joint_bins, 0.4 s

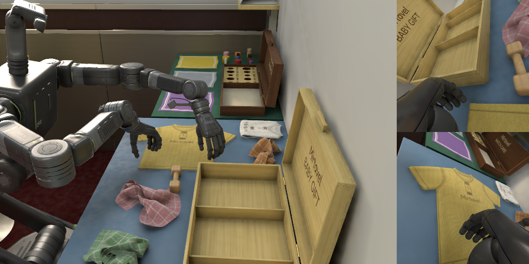R joints 98 40 -88 115 -105 57 -156, 466 -36 858, 0 0 -100, 56 83 0, 51, tips 15 14 124, 21 80 125, 4 80 125, -12 81 122, -27 83 109. L joints 98 3 -85 38 102 -58 -28, 689 -35 858, 0 0 -100, -52 85 0, 52, tips 15 -13 124, 21 -80 126, 4 -80 125, -12 -81 122, -27 -83 109. Torso joints 182. Base. Camera 742 -1209 1561, -6 88 -47, 100 6 -1

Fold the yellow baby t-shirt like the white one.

126 127 127 127 125 127 128 136 128 128 128 128 128 128 128 128 128 128 128 128 128 128 128 126 123 129 120 128 127 123 138 128 128 128 128 128 128 128 128 128 128 128 128 128 128 128 128 128 128 128
